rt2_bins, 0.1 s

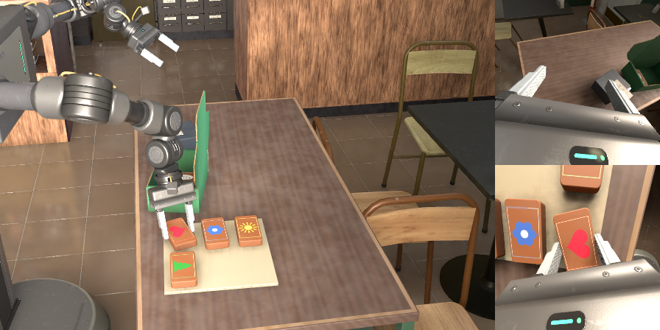R 593 -326 888, 14 -30 -94, -91 -42 0, 60. L 517 336 1117, 81 -27 -51, -37 -93 -9, 110. Base. Camera 742 -1604 1824, 2 86 -50, 100 -2 0

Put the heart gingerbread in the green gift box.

0 128 128 132 128 128 128 122 128 128 128 128 128 128 0 128 128 128
